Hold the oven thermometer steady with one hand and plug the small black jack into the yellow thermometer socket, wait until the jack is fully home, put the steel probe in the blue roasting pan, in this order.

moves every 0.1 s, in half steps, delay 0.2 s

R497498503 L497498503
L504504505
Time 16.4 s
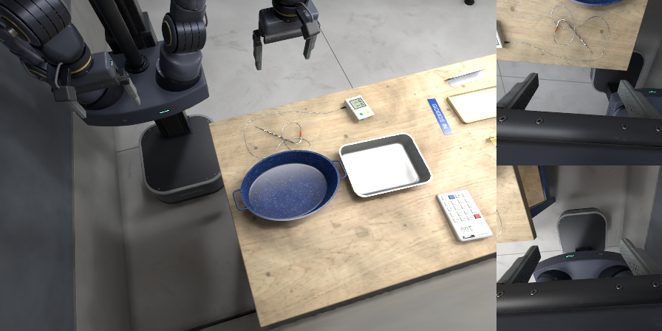C565 R423625347500600500403500474110e357568390 L521623377500600500403500474110e479570443

L516516507497500500497
L535532515496498498500
R498500501 L553550524495496497495
L567562528493496498500
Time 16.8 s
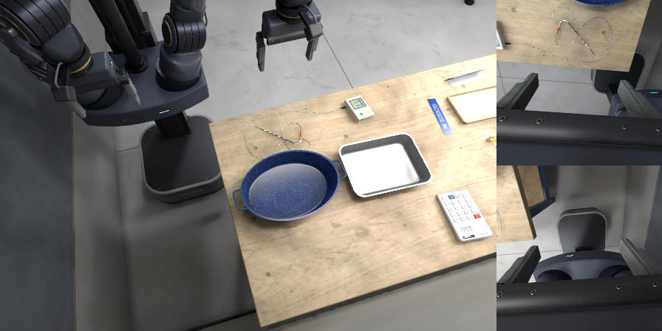C565 R423625347500600500403500474110e357568390 L523625378500600499403500474110e480570443

L574568530490496498500
L575568532492496496500
L576570533492496496495
L578572532492496496500
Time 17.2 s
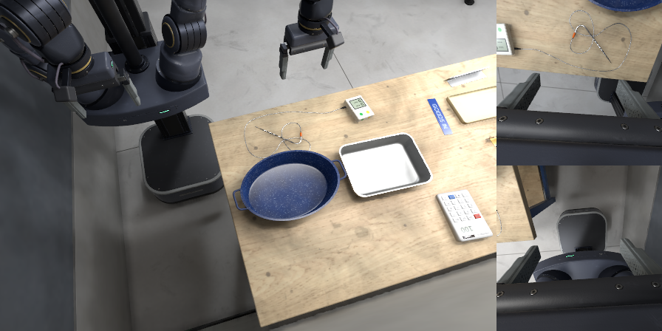C565 R423625347500600500403500474110e357568389 L539639384501600494404499471105e481571441

L576570531492496496500
L575570532492496496500
L576570533491496495495
L578568532491496495500
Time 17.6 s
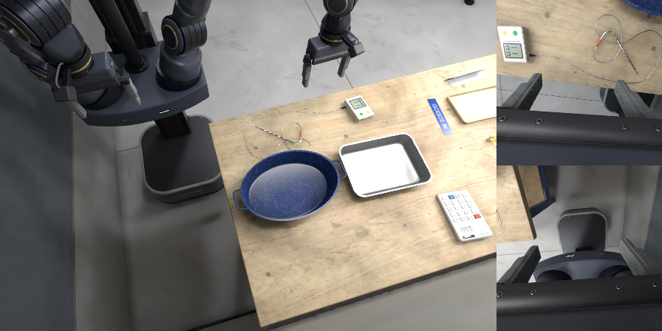C565 R423625347500600500403500474110e357568390 L554653389503599489405499469100e488573435

L578570532492496496500
L578570529492496496500
L576570531492496494496
L574568530492496494500
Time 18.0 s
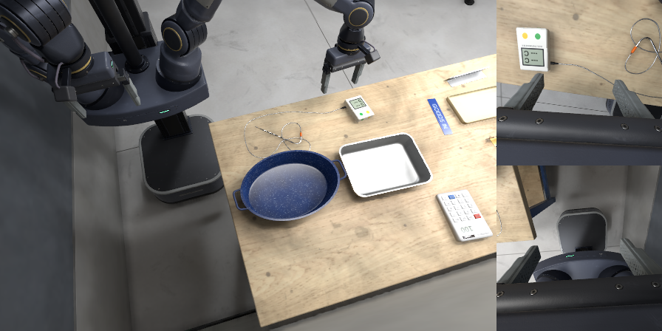C565 R423625347500600500403500474110e357568390 L573670396505598482406499466095e499580429

L570564528492496496500
L557550523493496498500
L538534515495498497500
R496498501 L522518508
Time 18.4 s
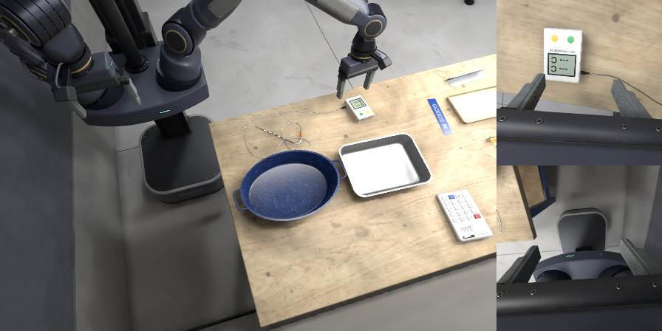C565 R423625347500600500403500474110e357568390 L589685402508597477407499464091e512592427

hold
hold
hold
hold
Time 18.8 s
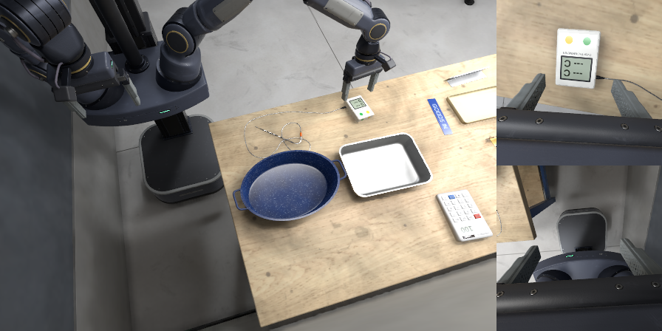C565 R423625347500600500403500474110e357568390 L593689403509597476407500463091e517598427

hold
L496496501
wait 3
L499502498500500503500
L503508495498500507497
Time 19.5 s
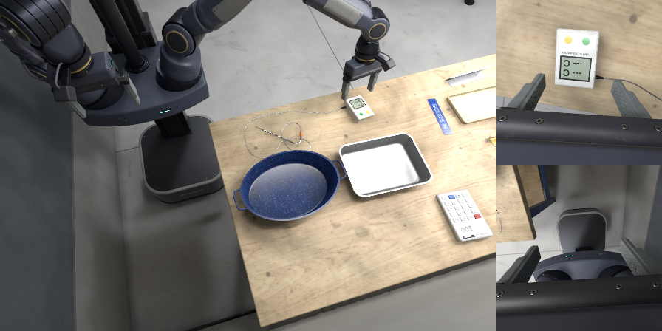C565 R423625347500600500403500474110e357568390 L593688403510597476407500463091e517597427

L507518489496500508500
L509524485496500511500
L507528487496500511500
L507530489496500508500
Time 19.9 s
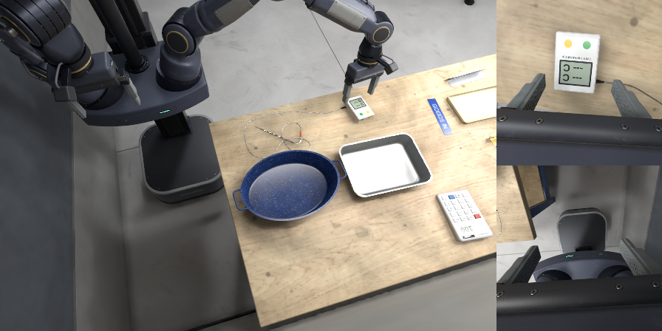C565 R423625347500600500403500474110e357568390 L594691401505597474407495463091e520601427

L503528495497500505500
L500524497
L500514500
L497508500
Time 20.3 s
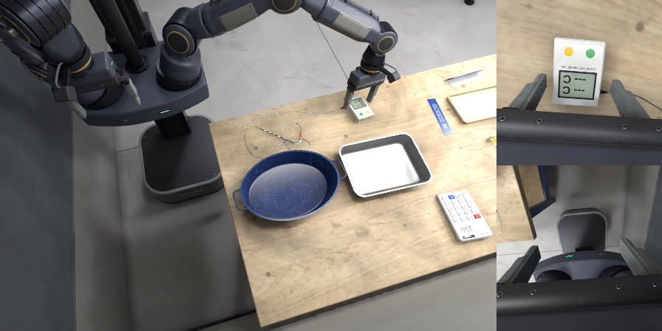C565 R423625347500600500403500474110e357568390 L596698399499596472408488463088e525609426

L498502501
hold
hold
L497498503500500500460
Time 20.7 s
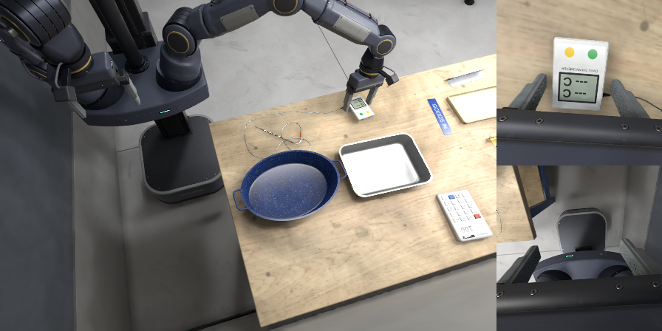C565 R423625347500600500403500474110e357568390 L596700399499596472408488463088e525611426

L496498501500500500460
L497498500500500500460
L498496501500500500460
L498498501500500500460
L498498501500500500490
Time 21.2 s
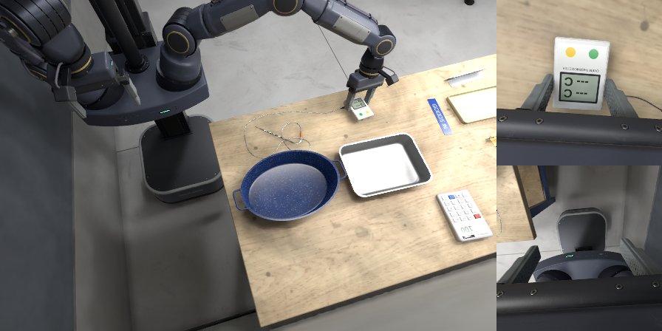C565 R423625347500600500403500474110e357568390 L596700399499596472408488463067e525611425

L498498501500500500490
L497498503500500500490
hold
hold
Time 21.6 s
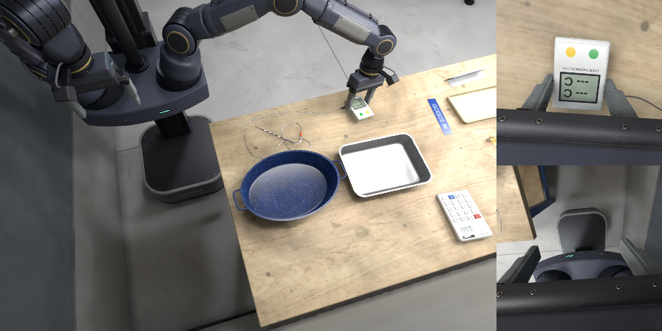C565 R423625347500600500403500474110e357568390 L596700399499596472408488464067e525611425

L497498500
hold
hold
hold
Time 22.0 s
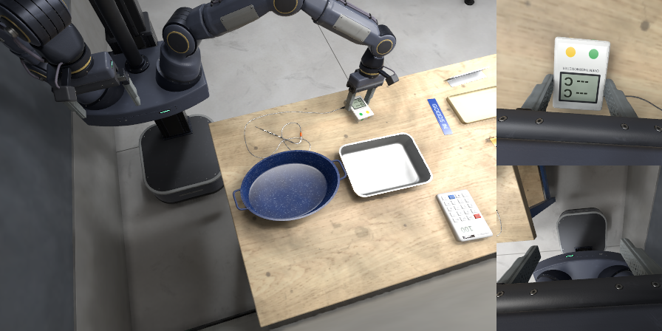C565 R423625347500600500403500474110e357568390 L596700399499596472408488463067e525611426

L496492501
L493484498500502500500
L487478490500508497500
L479478481500516497500
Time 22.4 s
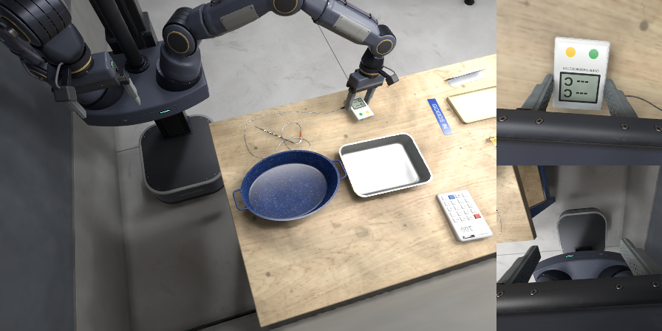C565 R423625347500600500403500474110e357568390 L595700399499596472408488463067e525611425

L469482471502526496500
L461486465501532494500
L456492459499534493500
L457496460499534493500
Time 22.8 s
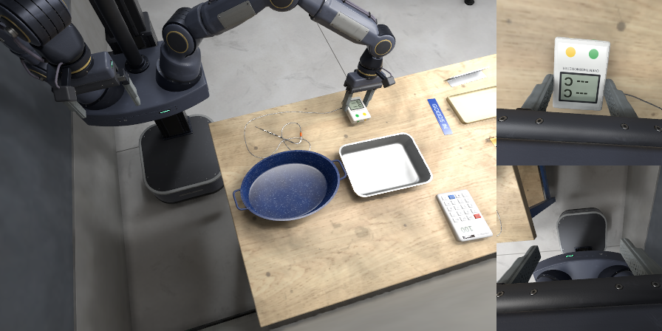C565 R423625347500600500403500474110e357568390 L592696395497596473404490474067e523607424

L456502459501536494500
L456506459501536494500
L460510463499532493500
L463510468499528493500
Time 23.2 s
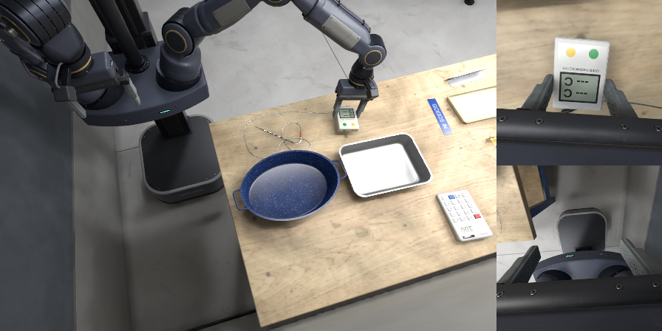C565 R423625347500600500403500474110e357568390 L582696385495597474400495503067e519602422

L474512477499520496500
L483514485499514498500
L489512493
L494506499
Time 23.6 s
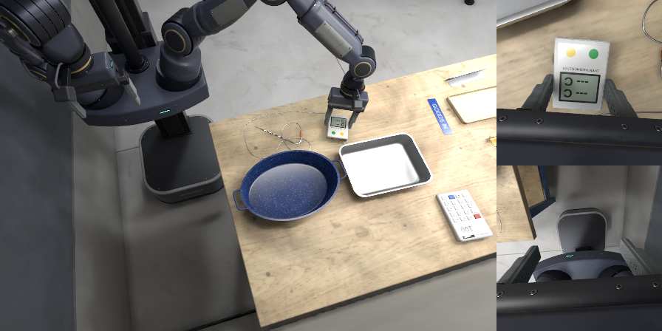C565 R423625347500600500403500474110e357568390 L575699379494597475402499521067e518600421

hold
L498498501
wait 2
L498498501500500500519
hold
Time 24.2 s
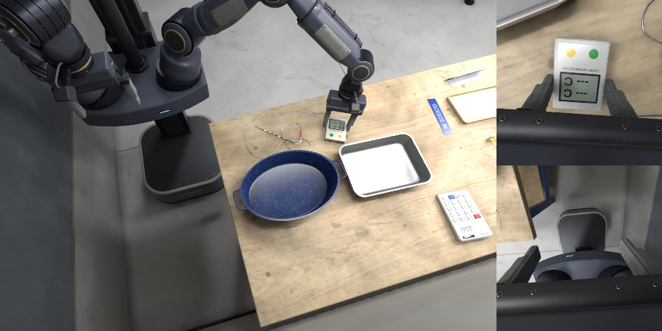C565 R423625347500600500403500474110e357568390 L575701379494597475403499523067e518601420

hold
hold
hold
hold
hold
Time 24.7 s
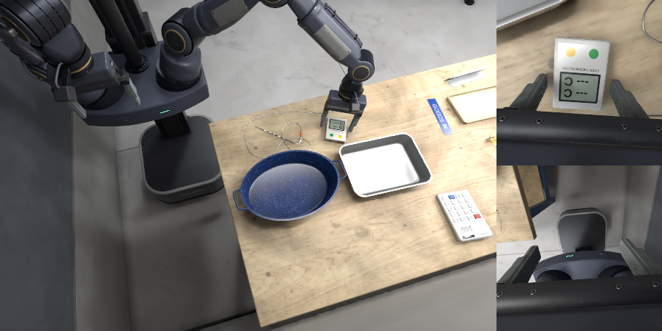C565 R423625347500600500403500474110e357568390 L575701379494597475403499523086e518601420

R504502502499496498500 L496488501
R511508501497492497494 L497478503
R521514501493484495500 L500468503502494499500
R531518500491478492488 L502466506502488499495
R541522500490474490500 L505472509502478499500
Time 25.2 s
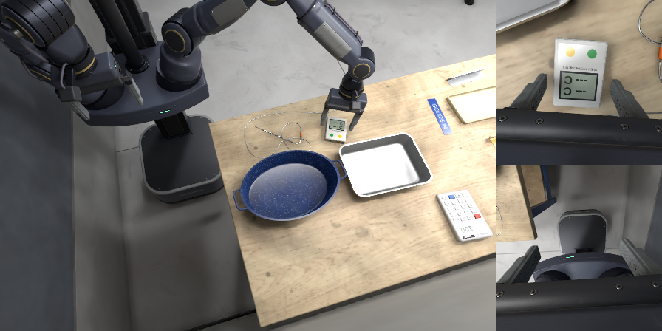C565 R425626347501600499404501471110e357568389 L575698379494597475403499522086e518600420

R545526502490472490492 L509484514504470499492
R548526502490470490500 L509490514504466499500
R547526501491470489495 L509494514504464499496
R546526499490470488500 L510494515503464500500
